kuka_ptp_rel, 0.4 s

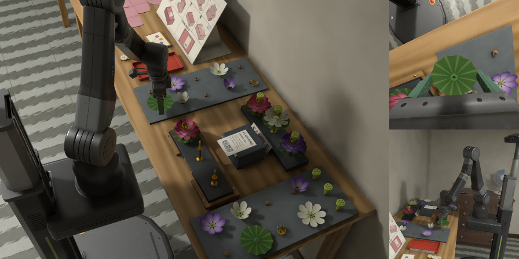R joints -53 36 109 0 34 65, 342 261 874, 0 0 -100, 22 98 0, 97. Torso joints 466. Base. Camera 65 -868 2060, 23 61 -76, 94 -34 0

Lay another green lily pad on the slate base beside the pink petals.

PTP_REL {A1 10.75, A2 -9.55, A3 3.65, A4 0.11, A5 6.03, A6 -11.87}
GRIP(91.0)
